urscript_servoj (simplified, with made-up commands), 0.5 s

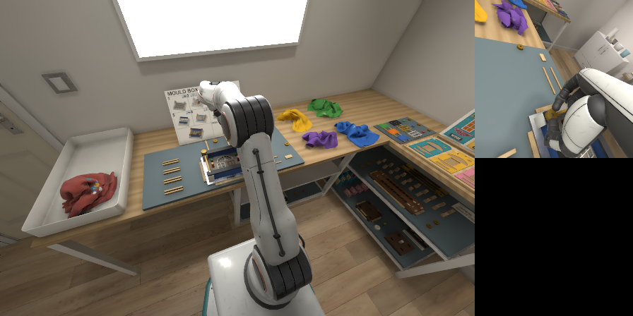R joints -2 36 76 -65 121 101, 609 -89 84, 0 0 -100, -74 -67 0, 7, tips 22 46 155, 26 85 156, 9 64 89, -14 61 79, -31 60 72. Torso joints 403. Base. Camera 16 130 669, 64 -23 -74, -34 -94 0
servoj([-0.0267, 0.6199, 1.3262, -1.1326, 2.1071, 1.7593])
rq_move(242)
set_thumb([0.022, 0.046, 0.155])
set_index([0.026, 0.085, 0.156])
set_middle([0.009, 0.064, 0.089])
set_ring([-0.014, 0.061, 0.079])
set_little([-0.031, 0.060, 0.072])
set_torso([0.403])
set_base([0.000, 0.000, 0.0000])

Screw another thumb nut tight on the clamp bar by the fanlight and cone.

servoj([0.0179, 0.7146, 1.1748, -1.1448, 2.3291, 1.8163])
rq_move(255)
set_thumb([0.030, 0.062, 0.148])
set_index([0.028, 0.070, 0.149])
